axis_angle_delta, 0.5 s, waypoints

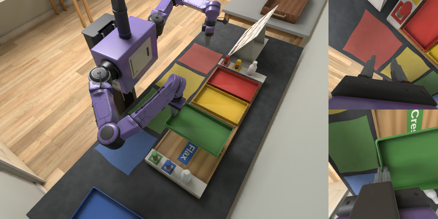R 408 -143 968, -1 -1 -100, 100 -9 -1, 3. L 340 431 991, 0 0 -100, 39 -92 0, 44. Base. Camera 654 -631 1800, -30 48 -83, 87 50 -3

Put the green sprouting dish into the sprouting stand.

right position: 1.3 8.4 -5.4; rotation: 0.63 -0.78 0.04 0.6; gripper: 0.0
left position: 0.0 0.0 0.0; rotation: -1.00 -0.07 -0.02 0.1
base: 0.0 0.0 0.0
